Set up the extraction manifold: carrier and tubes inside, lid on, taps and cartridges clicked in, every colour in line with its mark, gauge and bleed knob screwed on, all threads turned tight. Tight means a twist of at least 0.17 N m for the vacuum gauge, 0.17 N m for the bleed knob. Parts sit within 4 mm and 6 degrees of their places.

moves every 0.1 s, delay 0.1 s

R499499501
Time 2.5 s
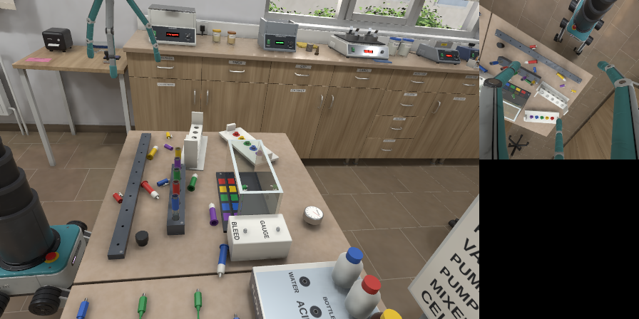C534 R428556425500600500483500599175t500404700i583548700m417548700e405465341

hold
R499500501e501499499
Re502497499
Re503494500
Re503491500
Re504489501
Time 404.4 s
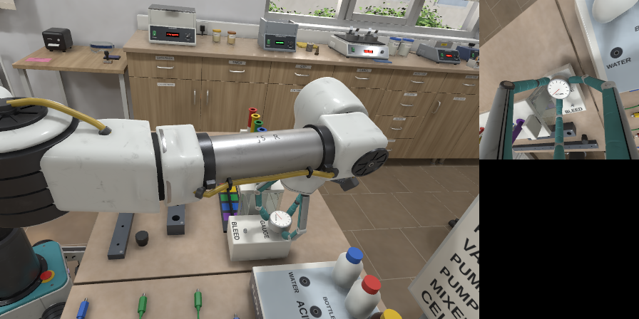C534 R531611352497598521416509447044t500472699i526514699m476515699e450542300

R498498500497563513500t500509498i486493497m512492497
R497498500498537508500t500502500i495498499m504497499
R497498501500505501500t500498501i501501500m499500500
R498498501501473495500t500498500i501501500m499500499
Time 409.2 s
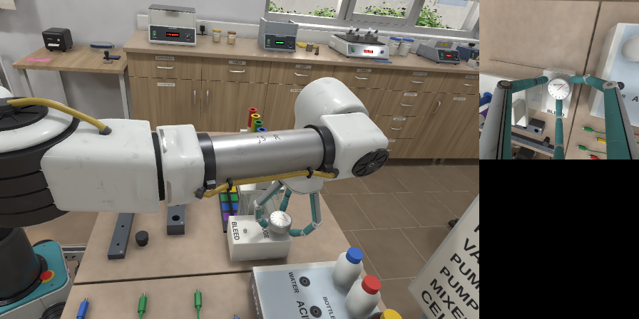C534 R531611352497598521475520405054t500466699i529516699m471517700e450542300

R498498500499514503500t500506499i495497499m507496498
R498498500499529506500t500501500i499500500m502499500
R498498501498546510500t500502499i497498499m503498499
R498498501498558512500t500508499i489495498m510494498
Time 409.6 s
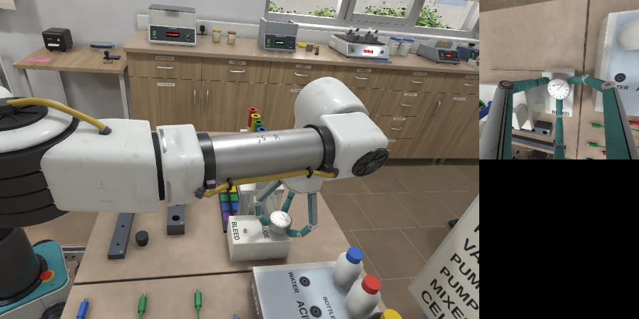C534 R531611352497598521449517416048t500470699i527515699m474516699e450542300

R498499501498565513500t500515497i481490495m518489495
R498499500498567514500t500517496i477488493m521487493
R498498500498568514500t500514496i480490494m519487493
R498498500498551511500t500507499i490495498m509494498
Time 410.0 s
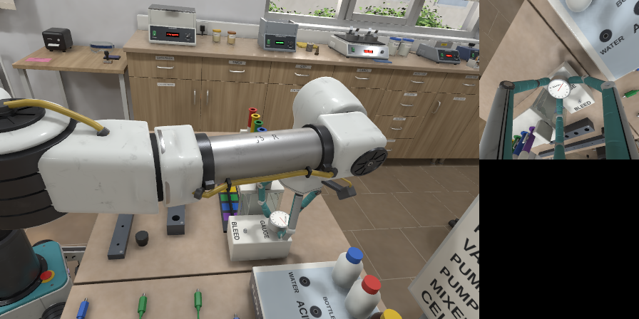C534 R531611352498598521403503474044t500473698i526514699m476516699e450542300

R498498500499522505500t500499500i500501500m499500500
R497498500500488498500t500498501i501501500m499500500
R498498501502460493500t500498500i501501500m499501500
R498498501502443489500t500498500i502501500m499501500e504499506
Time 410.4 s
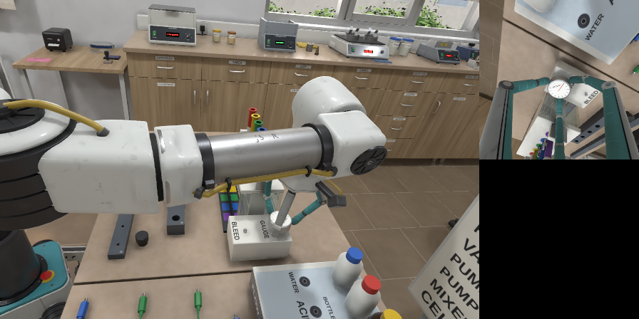C534 R531611352498598521403502477048t500470699i527515699m474516700e450543300

R498498501502436487500t500498500i503501500m498502500
R498498500503433486500t500498500
R498498500503433486500i501500500m498501500
R499499500502449489500t500503500i496498500m502497499
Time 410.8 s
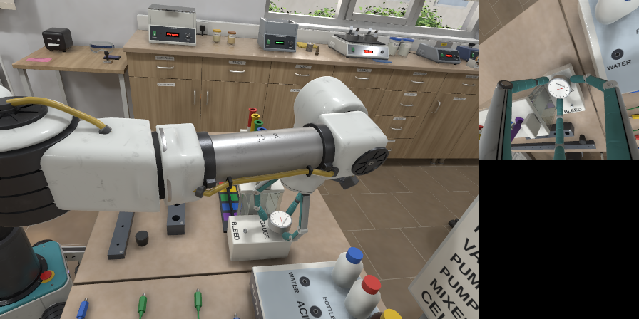C534 R531611352497598521445516418053t500468699i530516699m472518700e450542300

R499499500501478495500
R498499500499512502500t500503501i496499500m503497500
R498498500499540508500t500503500i494497499m506496499
R498498500498557512500t500510497i486493496m514491496
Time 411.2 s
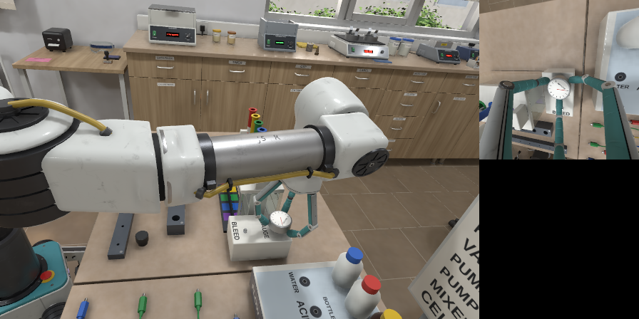C534 R531611352497598521448516416047t500471700i527515699m474516700e450543300

R498498500498564513500t500515495i480490494m519488494
R498498501497567514500t500512497i484492496m515490495
R498497501497568514500t500510498i486493497e501499503
R498497501498552511500t500505499i493496498m507495498
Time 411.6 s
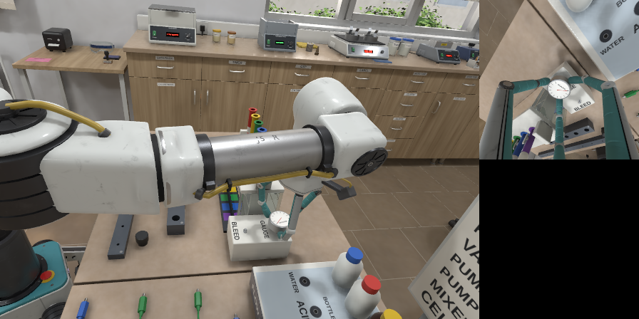C534 R531611352498598520403503474044t500472698i526514699m476515699e450542300

R498498500500522505500t500499500i499500500m500499500
R498498500501488498500i500501500m499500500
R498498500502460492500t500498500i500501500m498500500
R498498500502443488500t500498500i501501500m498501500
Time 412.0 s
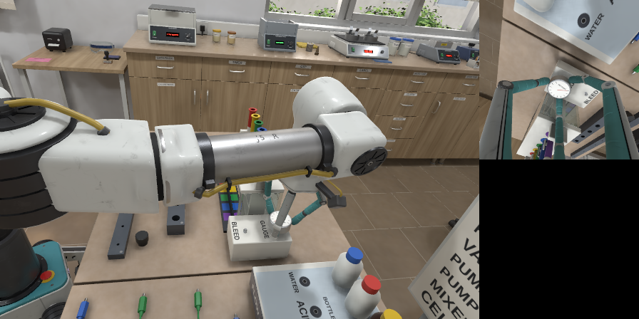C534 R531611352497598521403502478048t500471698i527515699m474516700e450542300

R498498500502435487500t500498500i502501500
R498498500502433486500
R498498501502433486500m498501500e501499503
R498499501502449489500t500498501i499500500m501499500
